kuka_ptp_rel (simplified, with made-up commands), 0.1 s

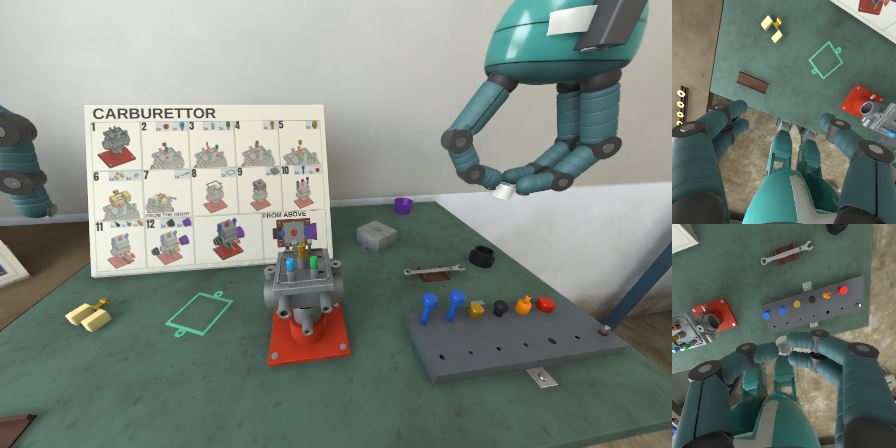R joints 87 72 -69 123 -83 87 -6, 376 -202 209, 0 0 -100, -24 -97 0, 8, tips 0 -14 129, 12 11 131, -12 12 131. L joints 89 79 -71 125 -81 85 -4, 369 235 219, 1 0 -100, 34 -94 0, 80, tips 0 49 146, 12 -48 146, -12 -48 146. Torso joints 480. Base. Head -9 29. Camera 198 -14 282, 87 -13 -48, -15 -99 0

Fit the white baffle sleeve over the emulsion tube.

R: PTP_REL {A1 0.58, A2 -4.02, A3 -0.49, A4 -1.59, A5 -0.93, A6 0.38, A7 -0.91}
R: GRIP(0.0)
L: PTP_REL {A1 -0.04, A2 0.02, A3 -0.01, A4 -0.06, A5 0.00, A6 -0.02, A7 -0.09}
L: GRIP(80.6)
